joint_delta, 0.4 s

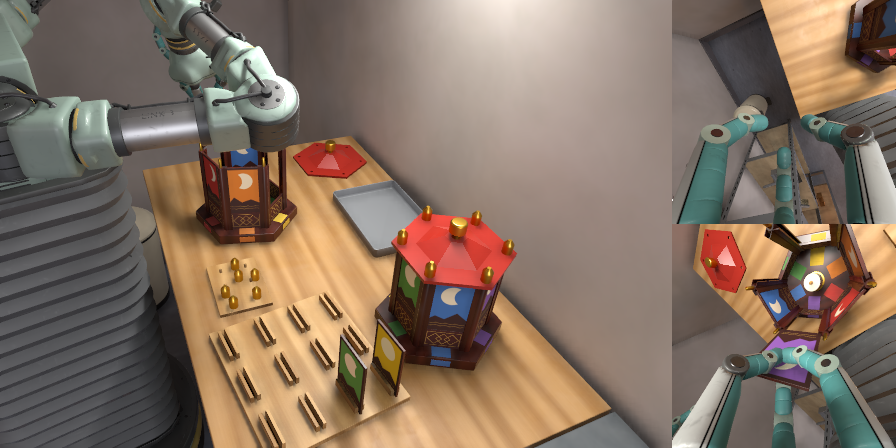R joints 91 26 -62 129 -135 125 55, 405 -42 266, 28 25 -93, -96 0 -29, 0, tips 0 -7 145, 6 1 145, -9 4 147. L joints 114 45 -92 107 -112 122 -69, 451 222 283, 0 0 -100, 0 -100 0, 43, tips 0 30 147, 25 -15 147, -25 -15 147. Torso joints 354. Base. Camera 60 -1008 713, 46 66 -60, 83 -55 4

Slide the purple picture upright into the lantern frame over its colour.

R489502493507490493505519t500519488i476489481m528485479 L500500500500500500500501i500500500m500500500 B500500500
